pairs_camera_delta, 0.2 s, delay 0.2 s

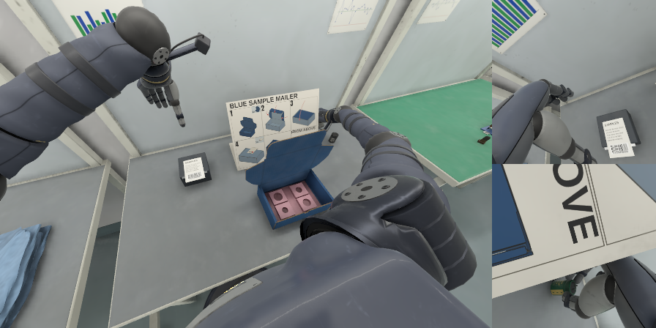R 385 -214 915, 28 25 93, -69 -61 38, 18, tips 15 30 124, 24 61 125, 6 64 125, -10 40 65, -22 39 58. L -204 -149 468, 0 63 78, 56 65 -52, 96, tips 15 12 123, 21 -106 124, 4 -106 125, -13 -107 122, -28 -104 102. Base. Camera 1421, 0 -63 -78

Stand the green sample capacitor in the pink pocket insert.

R: position x=+3 y=-18 z=-22 rotation rx=-0.5 ry=+0.3 rz=+0.4 grip=-16 thumb thumb_x=+1 thumb_y=+11 thumb_z=-3 index index_x=-1 index_y=-4 index_z=-1 middle middle_x=+0 middle_y=-7 middle_z=-2 ring ring_x=+0 ring_y=+0 ring_z=-4 little little_x=+1 little_y=+1 little_z=-4 | L: position x=+0 y=+0 z=+0 | base forward=+0 left=+0 turn_left=+0.0
